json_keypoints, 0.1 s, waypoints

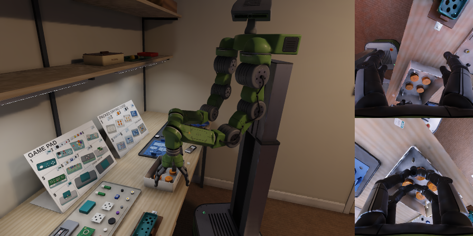R 413 90 90, 0 -1 -100, -40 92 0, 11, tips 18 -13 146, 18 14 146, -18 5 143, -18 -7 143. L 445 331 116, 0 -1 -100, 100 -2 1, 125, tips 18 71 147, 18 -70 147, -18 -70 147, -18 71 147. Base. Camera 515 1129 730, -10 -93 -35, -100 9 3
{"right": {"points": [413.5, 91.1, 210.2, 419.3, 76.0, 90.2, 406.9, 104.8, 90.1], "thumb": [18.0, -13.5, 146.1], "index": [18.4, 13.9, 146.3], "middle": [-18.4, 4.7, 143.4], "ring": [-18.4, -7.0, 143.5]}, "left": {"points": [444.6, 332.1, 235.5, 517.8, 329.8, 115.9, 372.6, 332.8, 115.2], "thumb": [18.2, 71.0, 146.9], "index": [18.4, -70.2, 146.9], "middle": [-18.4, -70.5, 146.7], "ring": [-18.4, 70.9, 146.8]}, "base": [0.0, 0.0, 0.000]}

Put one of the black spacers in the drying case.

{"right": {"points": [400.8, 84.2, 186.2, 404.4, 74.4, 66.2, 396.5, 92.7, 66.1], "thumb": [18.0, -2.7, 141.6], "index": [18.4, -3.1, 139.4], "middle": [-18.4, -2.9, 139.7], "ring": [-18.4, 1.8, 139.6]}, "left": {"points": [445.2, 330.9, 235.7, 517.5, 328.9, 115.8, 373.1, 332.7, 115.7], "thumb": [18.2, 70.1, 146.8], "index": [18.4, -70.1, 146.8], "middle": [-18.4, -70.0, 146.4], "ring": [-18.4, 70.0, 146.9]}, "base": [-0.4, -0.3, 0.000]}
